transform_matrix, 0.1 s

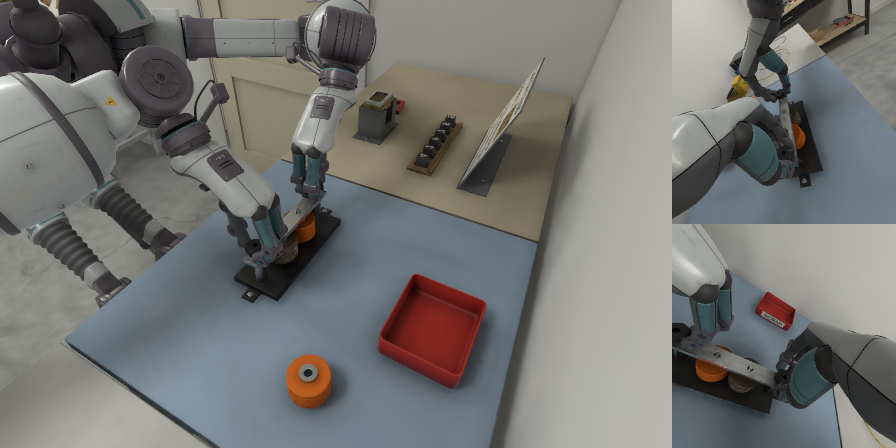R 702 -91 946, -1 -1 -100, 99 -13 -1, 23, tips 21 36 153, 34 80 155, 9 79 154. L 704 90 946, -1 2 -100, -22 98 2, 23, tips 21 -36 153, 34 -80 154, 9 -79 154. Base. Camera 1019 -399 1373, -36 65 -67, 87 49 0
right matrix: 0.127 0.992 -0.011 0.702 0.992 -0.127 -0.010 -0.091 -0.012 -0.009 -1.000 0.946; gripper: 0.023; thumb: 0.021 0.036 0.153; index: 0.034 0.080 0.155; middle: 0.009 0.079 0.154
left matrix: -0.975 -0.221 -0.013 0.704 -0.221 0.975 0.018 0.090 0.008 0.020 -1.000 0.946; gripper: 0.023; thumb: 0.021 -0.036 0.153; index: 0.034 -0.080 0.154; middle: 0.009 -0.079 0.154
base: 0.000 0.000 0.000

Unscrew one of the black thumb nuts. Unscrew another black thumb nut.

right matrix: -0.254 0.967 -0.002 0.701 0.967 0.254 -0.002 -0.092 -0.002 -0.002 -1.000 0.948; gripper: 0.008; thumb: 0.023 0.055 0.148; index: 0.032 0.070 0.152; middle: 0.009 0.071 0.151
left matrix: -0.827 -0.563 -0.007 0.703 -0.563 0.827 0.007 0.090 0.002 0.010 -1.000 0.947; gripper: 0.007; thumb: 0.023 -0.052 0.149; index: 0.033 -0.073 0.152; middle: 0.008 -0.071 0.151
